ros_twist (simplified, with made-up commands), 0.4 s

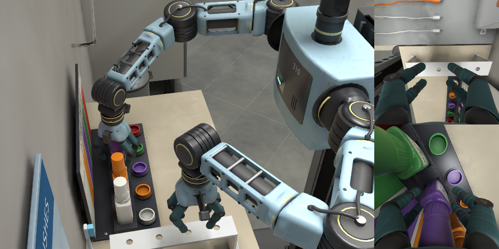R 555 -94 888, 0 0 -100, -88 48 0, 58, tips 19 -37 131, 19 37 131, -19 37 131, -19 -37 131. L 393 244 1000, 1 0 -100, 100 0 1, 40, tips 19 28 131, 19 -28 131, -19 -28 131, -19 28 131. Base. Camera 510 823 1789, -13 -74 -66, -99 17 0

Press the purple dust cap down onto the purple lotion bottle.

right_twist: {linear: {x: 0.000, y: 0.001, z: 0.083}, angular: {x: 0.00, y: 0.00, z: 0.00}}
right_gripper: {position: 0.059}
right_thumb: {thumb_x: 0.000, thumb_y: 0.000, thumb_z: 0.000}
right_index: {index_x: 0.000, index_y: 0.000, index_z: 0.000}
right_middle: {middle_x: 0.000, middle_y: 0.000, middle_z: 0.000}
right_ring: {ring_x: 0.000, ring_y: 0.000, ring_z: 0.000}
left_twist: {linear: {x: 0.001, y: 0.000, z: 0.000}, angular: {x: 0.00, y: 0.00, z: 0.00}}
left_gripper: {position: 0.040}
left_thumb: {thumb_x: 0.000, thumb_y: 0.000, thumb_z: 0.000}
left_index: {index_x: 0.000, index_y: 0.000, index_z: 0.000}
left_middle: {middle_x: 0.000, middle_y: 0.000, middle_z: 0.000}
left_ring: {ring_x: 0.000, ring_y: 0.000, ring_z: 0.000}
cmd_vel: {linear: {x: 0.000, y: 0.000}, angular: {z: 0.000}}
